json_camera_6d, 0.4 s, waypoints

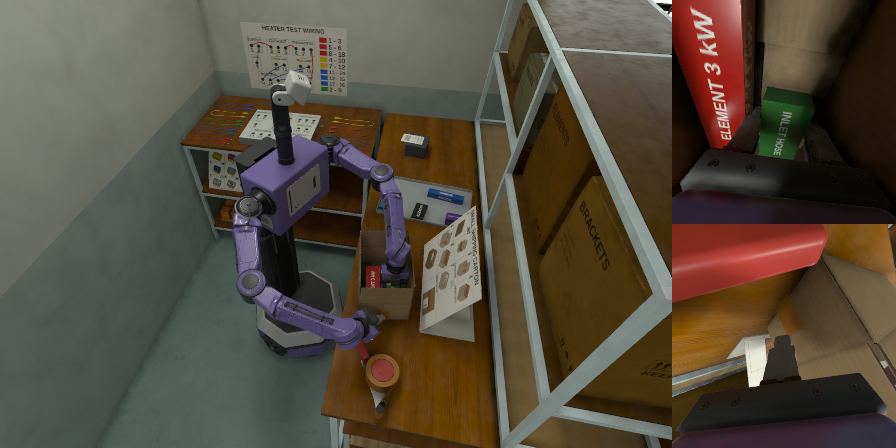R 152 330 1338, 58 -1 82, -55 -75 38, 0. L 214 262 1462, 0 83 56, 100 3 -5, 58. Base. Camera 1276, -1 -69 -72
{"right": {"position": [0.152, 0.330, 1.338], "rotation": [-0.607, 0.665, 0.436, -0.547, -0.747, 0.378], "gripper": 0.000}, "left": {"position": [0.214, 0.262, 1.462], "rotation": [0.057, -0.560, 0.827, 0.998, 0.032, -0.047], "gripper": 0.058}, "base": [0.000, 0.000, 0.000]}

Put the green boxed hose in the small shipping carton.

{"right": {"position": [0.152, 0.329, 1.338], "rotation": [-0.607, 0.665, 0.436, -0.547, -0.747, 0.378], "gripper": 0.000}, "left": {"position": [0.214, 0.261, 1.459], "rotation": [0.057, -0.559, 0.828, 0.998, 0.032, -0.046], "gripper": 0.073}, "base": [0.000, 0.000, 0.000]}
